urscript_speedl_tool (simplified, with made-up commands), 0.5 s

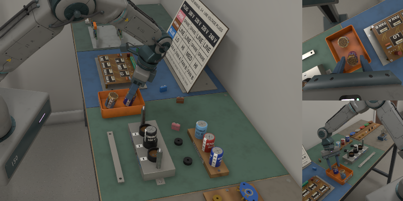R -38 680 979, -36 93 5, 14 0 99, 46. Base. Camera 1592, 3 59 81, 100 -4 0

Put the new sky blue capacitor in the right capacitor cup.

speedl(in_tool([-0.056, -0.062, -0.179, -0.19, -0.17, 0.52]), a=5)
rq_move(149)
set_base([0.000, 0.000, 0.000])
